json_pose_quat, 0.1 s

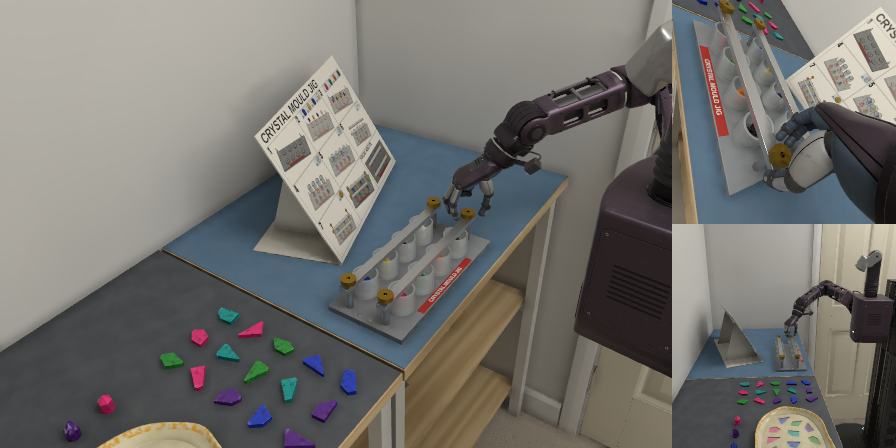R 428 -169 77, 0 1 -100, 71 70 1, 37, tips 12 15 104, 20 64 105, 5 64 105, -8 34 54, -18 33 49. Base. Camera -94 720 759, 58 -58 -57, -73 -68 -6
{"arm": {"position": [0.428, -0.169, 0.077], "rotation": [0.005, -0.384, -0.923, -0.005], "gripper": 0.037, "thumb": [0.012, 0.015, 0.104], "index": [0.020, 0.064, 0.105], "middle": [0.005, 0.064, 0.105], "ring": [-0.008, 0.034, 0.054], "little": [-0.018, 0.033, 0.049]}, "base": [0.000, 0.000, 0.000]}

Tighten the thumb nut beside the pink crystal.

{"arm": {"position": [0.427, -0.159, 0.102], "rotation": [0.005, -0.360, -0.933, -0.005], "thumb": [0.012, 0.014, 0.104], "middle": [0.005, 0.065, 0.105], "ring": [-0.008, 0.034, 0.055]}}
